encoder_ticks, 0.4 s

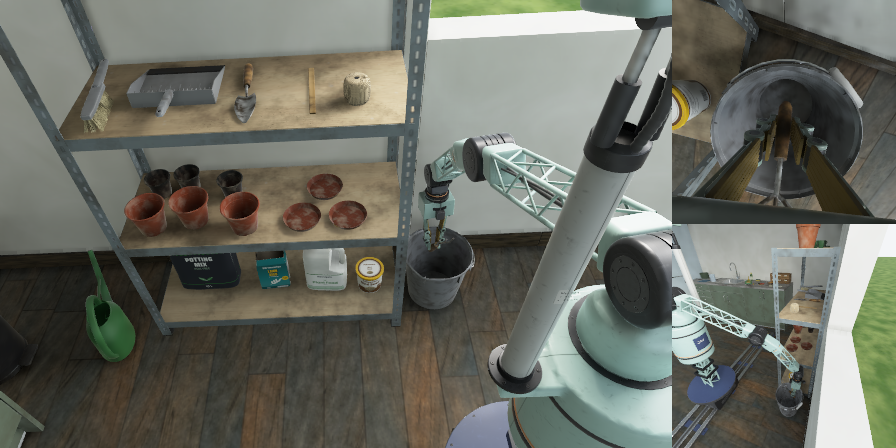R joints -9 109 33 0 45 0, 904 140 278, -12 -2 -99, 16 -99 0, 26. Torso joints 180. Camera -418 487 1841, 68 2 -73, -2 -100 -5
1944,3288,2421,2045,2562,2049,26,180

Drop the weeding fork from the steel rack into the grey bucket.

1944,3280,2435,2045,2557,2049,0,134
